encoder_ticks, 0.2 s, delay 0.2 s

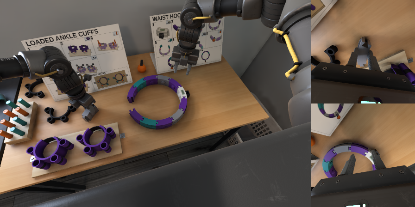R joints 98 30 -117 84 -67 9 -5, 581 -281 130, 0 0 -100, -50 -87 0, 48. L joints 87 21 -115 87 -65 -1 -70, 541 190 50, 0 0 -100, -72 -69 0, 27. Torso joints 741. Head -16 58. Camera 117 -19 662, 51 -14 -85, -27 -96 0
3159,2387,716,3008,1282,2148,1988,48,3041,2288,745,3039,1314,2033,1251,27,741,1870,2709

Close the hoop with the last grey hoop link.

3160,2388,716,3010,1282,2147,1989,48,3064,2294,755,3063,1294,2044,1266,1,741,1869,2708
